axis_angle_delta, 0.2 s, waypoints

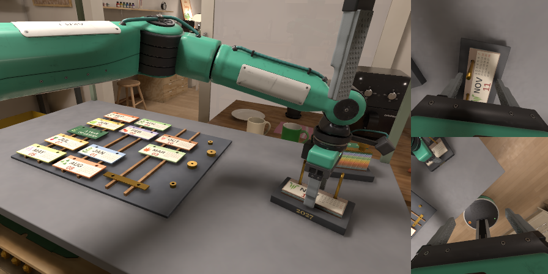R 498 -60 334, 0 0 -100, 0 -100 0, 110. L 727 124 42, 0 0 -100, -94 -35 0, 72. Base. Camera 269 -131 387, 48 76 -43, 86 -51 4

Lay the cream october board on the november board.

right position: 0.0 0.0 0.0; rotation: -0.69 -0.72 -0.03 0.1
left position: 0.0 0.0 1.5
base: 0.0 0.0 0.0
